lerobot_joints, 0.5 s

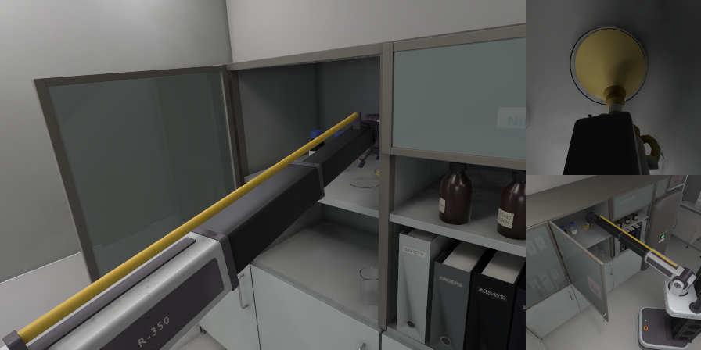R joints 37 97 277 284 0 -70 11, 949 -669 1141, 36 -27 -89, -72 -68 -9, 40. Torso joints 692. Camera -153 -324 1504, 95 6 -30, 3 -99 -9
{"j1.pos": 36.7, "j2.pos": 96.7, "j3.pos": 276.9, "j4.pos": 284.0, "j5.pos": 0.1, "j6.pos": -70.0, "j7.pos": 11.2, "grip.pos": 100, "t1.pos": 691.5}

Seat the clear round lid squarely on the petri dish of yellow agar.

{"j1.pos": 36.1, "j2.pos": 99.4, "j3.pos": 260.6, "j4.pos": 267.6, "j5.pos": 0.1, "j6.pos": -80.7, "j7.pos": 6.5, "grip.pos": 100, "t1.pos": 691.5}
